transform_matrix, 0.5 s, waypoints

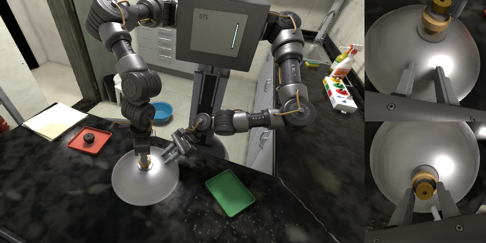R 597 -147 873, 0 0 -100, -91 -42 0, 35. L 543 -83 813, 50 -59 -63, -76 -65 0, 30. Camera 958 59 1418, -72 -15 -68, -26 96 6
right matrix: 0.416 -0.909 -0.002 0.597 -0.909 -0.416 0.000 -0.147 0.000 0.002 -1.000 0.873; gripper: 0.035
left matrix: 0.410 -0.761 0.503 0.543 -0.480 -0.649 -0.590 -0.083 0.776 0.001 -0.631 0.813; gripper: 0.030

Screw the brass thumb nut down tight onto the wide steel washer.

right matrix: 0.993 0.119 -0.001 0.598 0.119 -0.993 -0.001 -0.147 -0.001 0.001 -1.000 0.873
left matrix: 0.414 -0.760 0.501 0.544 -0.482 -0.650 -0.587 -0.083 0.772 0.001 -0.636 0.810
